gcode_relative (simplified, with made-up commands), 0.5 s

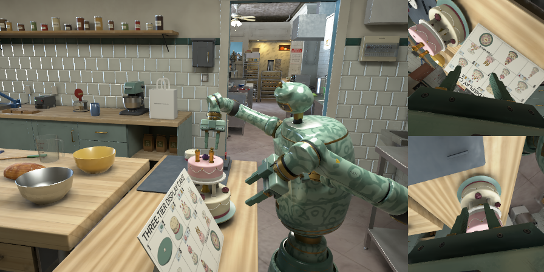R 465 -55 256, 8 38 -92, -99 17 -1, 36. L 358 433 271, 59 -42 -69, 9 88 -46, 65. Base. Camera 488 1198 637, 1 -97 -26, -100 -1 1

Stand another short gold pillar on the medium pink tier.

T1 G91 G1 X-1.4 Y-111.3 Z-31.7 A0.5 B0.4 C0.4 S35.7
T2 G91 G1 X0.0 Y0.0 Z0.0 A0.0 B0.0 C0.0 S65.2
